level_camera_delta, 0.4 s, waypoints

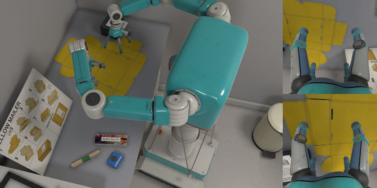R -115 1404 1181, 2 99 -15, -95 -3 -32, 126, tips 0 -73 123, 72 0 123, 0 72 123, -72 0 123. L -229 1277 886, 12 99 7, 43 2 -90, 126, tips 0 73 123, 73 0 123, 0 -73 123, -73 0 123. Base. Camera 2283, 1 86 51, 100 -2 0

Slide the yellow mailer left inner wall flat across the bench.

R500500500 L479624545501511500500 B500500500
